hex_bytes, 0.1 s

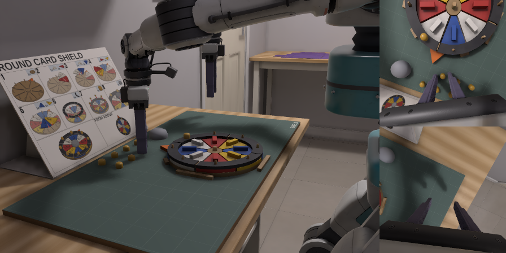R 71 255 1256, 1 100 0, 17 0 99, 71. L -132 327 909, 0 100 1, 9 1 -100, 33. Base. Camera 359, -1 29 96, 100 2 0

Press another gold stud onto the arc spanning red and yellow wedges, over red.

800800800800800800710800800800800800800BD5800800800
